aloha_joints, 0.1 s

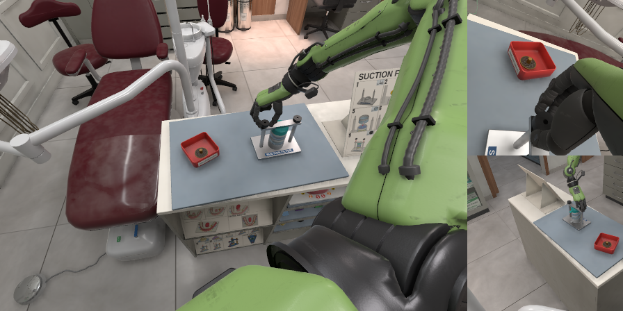R joints -47 124 90 35 89, 474 -379 154, -10 4 -99, 66 75 -4, 21, tips 16 29 124, 24 64 125, 6 67 125, -10 43 58. Torso joints 694. Base. Camera 112 -38 639, 50 -30 -81, -52 -86 0
[-0.816, 2.167, 1.573, 0.618, 1.552, 0.22, 0.016, 0.029, 0.124, 0.024, 0.064, 0.125, 0.006, 0.067, 0.125, -0.010, 0.043, 0.058, 0.694, 0.000, 0.000, 0.000]

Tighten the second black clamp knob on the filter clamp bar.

[-0.842, 2.212, 1.545, 0.701, 1.294, 0.28, 0.015, 0.026, 0.124, 0.024, 0.067, 0.125, 0.006, 0.071, 0.125, -0.010, 0.043, 0.057, 0.696, 0.000, 0.000, 0.000]
